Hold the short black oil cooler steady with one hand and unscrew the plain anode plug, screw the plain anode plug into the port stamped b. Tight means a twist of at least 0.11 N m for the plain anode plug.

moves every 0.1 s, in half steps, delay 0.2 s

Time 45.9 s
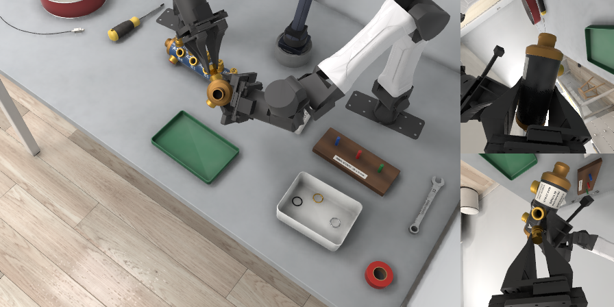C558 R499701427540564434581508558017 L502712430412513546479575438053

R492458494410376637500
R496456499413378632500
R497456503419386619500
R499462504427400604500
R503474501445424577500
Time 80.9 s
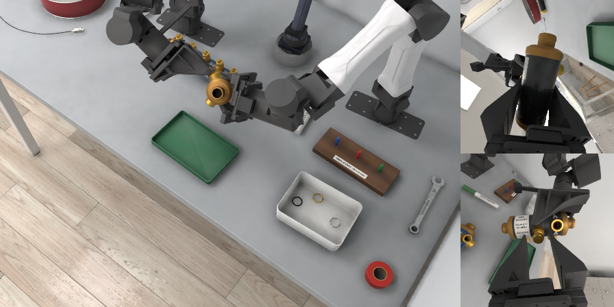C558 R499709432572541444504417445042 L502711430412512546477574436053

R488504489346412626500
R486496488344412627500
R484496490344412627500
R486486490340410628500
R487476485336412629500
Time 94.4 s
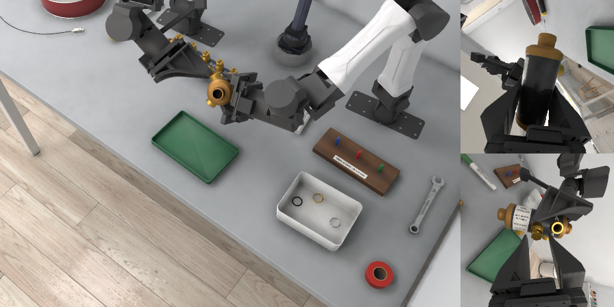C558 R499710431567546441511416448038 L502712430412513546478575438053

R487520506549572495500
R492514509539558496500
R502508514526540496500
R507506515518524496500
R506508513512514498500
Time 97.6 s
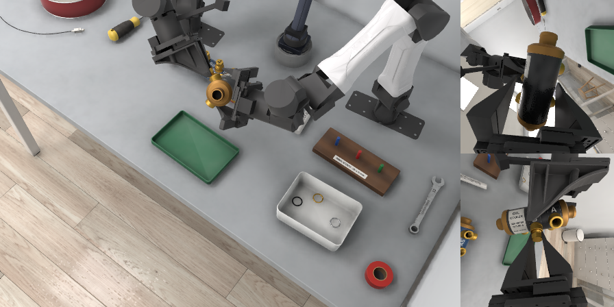C558 R498710431540562433483433428017 L502712430412514546479575438075

R507422496470484497500 L572494493503510497500
R496448514484476501500 L598498483503512495500
R476474535497468509500 L615506471505506484500
R450494554509460516500 L621514465505500471500
R422508563519456525500 L625524463503492451500
R400518566525454532500 L629528462499486433500
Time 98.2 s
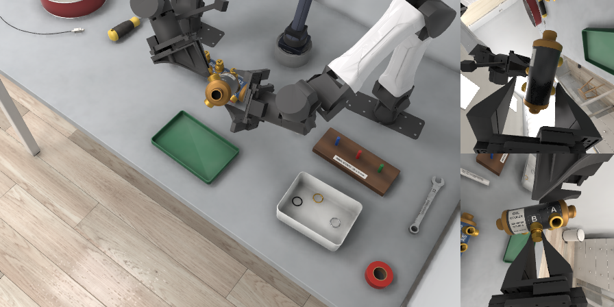C558 R495713434539567437488436424017 L511711426413515546480576438075

R386522569526454536500 L622526454496484423500
R378528565529456539500 L617532447492482416500
R372534565531458543500 L615538441490480413500
R369538562533462544500 L612546436492478412500
R368540554534464546500 L610550430492476412500
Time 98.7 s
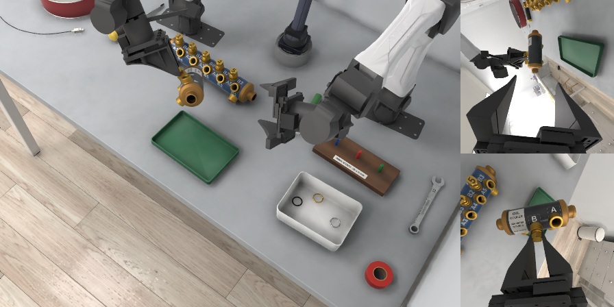C558 R475723443532586461512456411017 L527712415416540537508576435075

R369542545534468546500 L607542429492476416500
R379546535532470546500 L596526427489478428500
R393550527529474543500 L580516428489480440500
R425552522528476535500 L554510438489486459500
R455552517525478525500 L531506452492490475500
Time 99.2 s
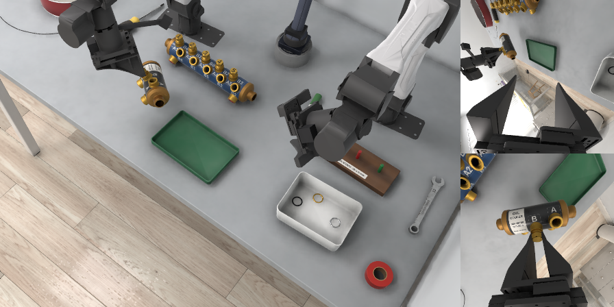C558 R453734452513598486534483408017 L540716403434571523544562435075

R480538511518482515500 L515504470
R497524505511486507500 L506504481498498492500
hold
hold
R513498506
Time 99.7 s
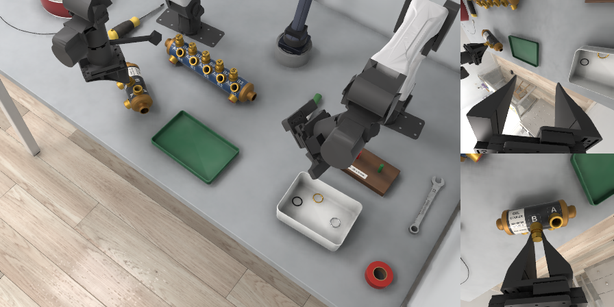C558 R446743454500600500544500410017 L544716397441579517554554435075

hold
R510496505
R511496501497496497500
R510498497493496498500
R511506496
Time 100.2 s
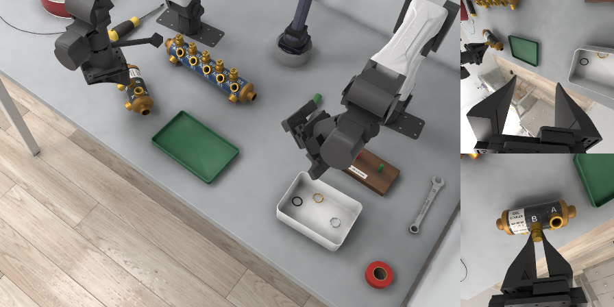C558 R446744454500600501545501411017 L544716397441579517554554435075

R514512498494496496500
R515510499
R515508501498496494500
R513510500
R508514499501496496500
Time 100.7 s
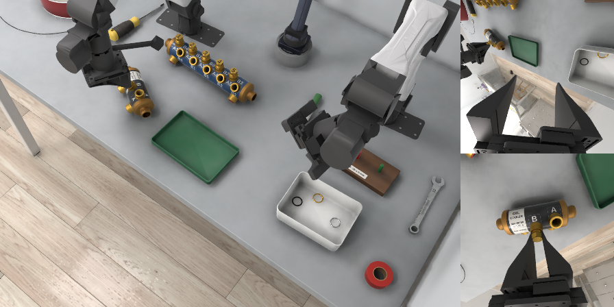C558 R446747454500600500544500410017 L544716397441579517554554435075

hold
R509514501
hold
hold
R509514501501498496512
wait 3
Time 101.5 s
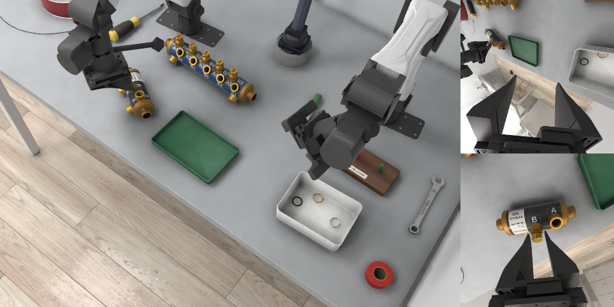C558 R446748454500600500545500411029 L544716397441579517554554435075

R507496502
R511470507501496497500
R513444515503496497524
R518418524505496496500
R517398526501498497520
R518390528498498501500
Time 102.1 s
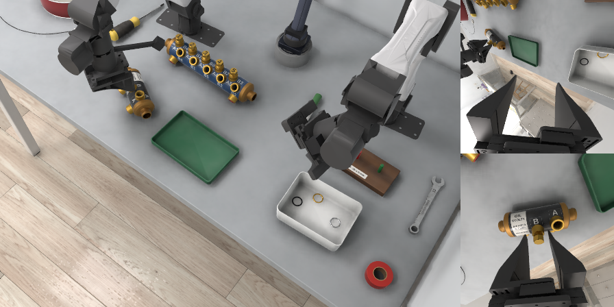C558 R447746456501600503545502411053 L544716397441579517554554435075

R518402528494498502500
R511422522492498502500
R507448515492498502500
R504466507
hold
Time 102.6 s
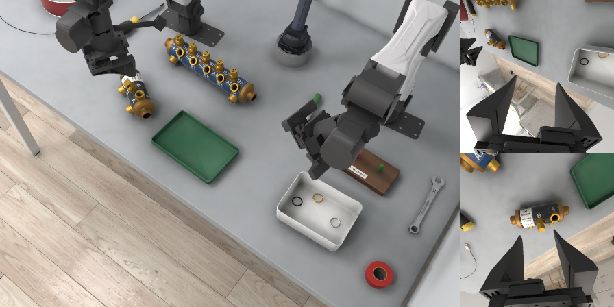C558 R449733458500600500544500410060 L544716397441579517554554435075

hold
hold
hold
hold
hold
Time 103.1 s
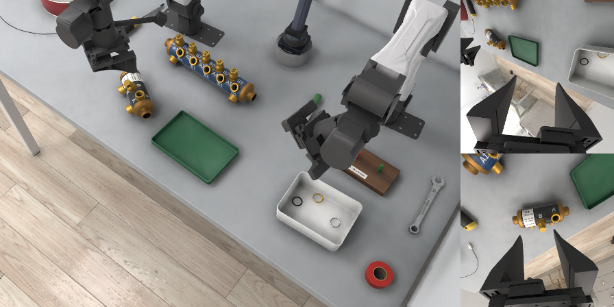C558 R449732459500600500545500411060 L544716397441579517554554435075

hold
hold
hold
hold
hold
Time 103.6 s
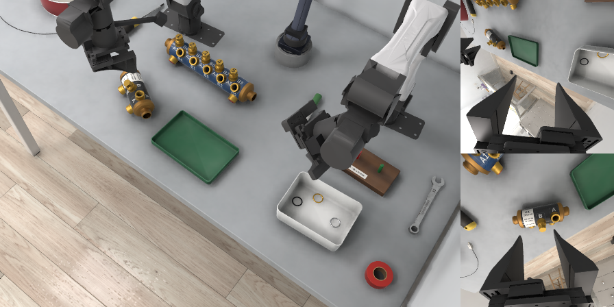C558 R449732459500600500545500411060 L544716397441579517554554435075

done
